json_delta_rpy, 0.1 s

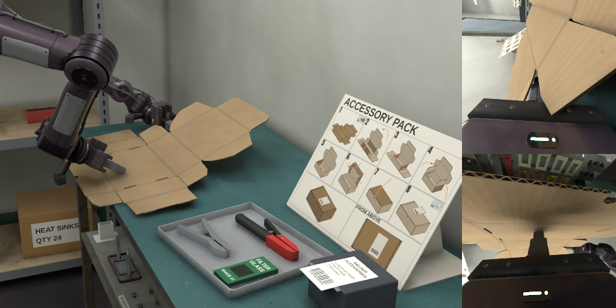R 424 1 21, 76 32 -57, -41 91 -2, 0. L 631 199 42, 46 -87 -19, -3 21 -98, 0. Base. Camera 269 -1602 660, 26 90 -35, 96 -27 1

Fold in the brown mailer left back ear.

{"left": {"grip": 0.01}}
